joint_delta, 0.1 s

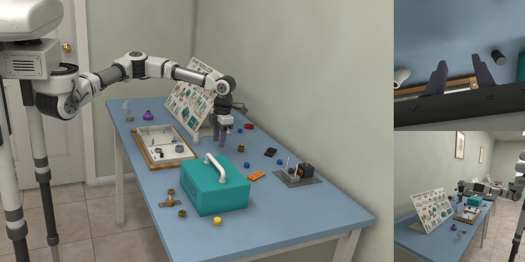R joints -55 100 95 89 80 86 133, 790 101 916, -1 0 -100, 23 -97 -1, 42. Torso joints 627. Base. Camera 494 -1066 1490, 16 90 -41, 99 -14 7

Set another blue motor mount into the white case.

R584485512404511497511500 B500500500
